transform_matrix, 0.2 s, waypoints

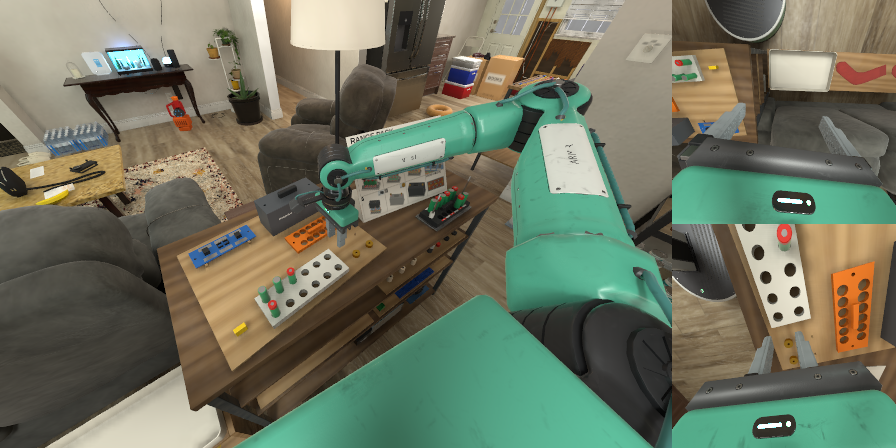R 483 -224 146, -1 0 -100, 99 15 -1, 33. L 405 350 367, 0 0 -100, 0 100 0, 110. Base. Head -28 45. Camera 126 -37 599, 63 -33 -71, -46 -89 0
right matrix: -0.147 0.989 -0.006 0.483 0.989 0.147 -0.002 -0.224 -0.001 -0.006 -1.000 0.146; gripper: 0.033
left matrix: -1.000 0.000 -0.002 0.405 0.000 1.000 0.000 0.350 0.002 0.000 -1.000 0.367; gripper: 0.110
base: 0.000 0.000 0.000
head: -0.481 0.785

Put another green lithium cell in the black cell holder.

right matrix: -0.148 0.989 -0.004 0.481 0.989 0.148 0.005 -0.170 0.006 -0.004 -1.000 0.143
left matrix: -1.000 0.000 -0.001 0.405 0.000 1.000 -0.001 0.350 0.001 -0.001 -1.000 0.366
head: -0.479 0.785
